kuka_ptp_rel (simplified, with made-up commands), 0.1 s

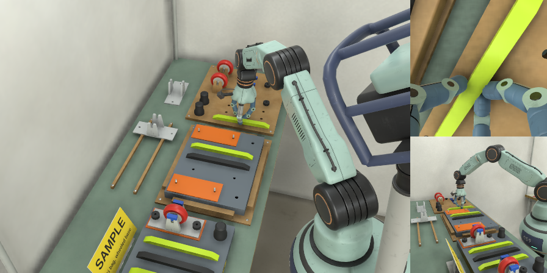R joints 69 50 71 13 60 27, 205 -565 18, 1 8 -100, -22 -97 -8, 12, tips 0 -22 147, 10 8 144, -5 7 146. Torso joints 234. Base. Camera 271 689 1074, 4 -73 -68, -100 -7 1

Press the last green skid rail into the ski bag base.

PTP_REL {A1 0.06, A2 -0.77, A3 0.14, A4 -0.07, A5 0.62, A6 0.10}
GRIP(0.0)
SET_index({index_x 1.3, index_y 0.6, index_z 0.3})
SET_middle({middle_x -1.1, middle_y -0.2, middle_z 1.1})
